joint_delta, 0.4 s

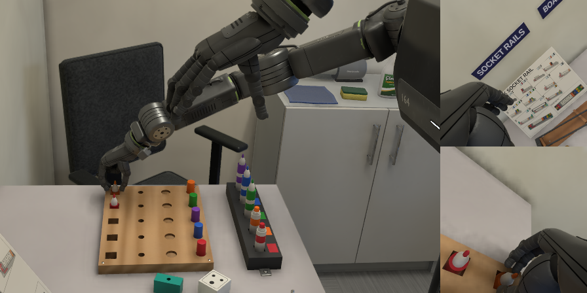R joints 57 30 -74 41 45 -36 44, 674 -328 41, 0 1 -100, 96 -27 0, 23, tips 13 22 105, 20 57 106, 5 57 106, -8 34 56, -18 33 50. L joints -23 132 35 107 102 -55 45, 529 266 486, 0 0 -100, -100 0 0, 81, tips 13 10 103, 18 -89 104, 3 -90 105, -11 -90 102, -24 -88 86. Torso joints 828. Base. Camera 621 836 720, -15 -89 -43, -99 13 7

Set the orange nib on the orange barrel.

R498496498495489504510501t500500500m500500500r500500499l500500500 L499500500499500500499500 B500500500
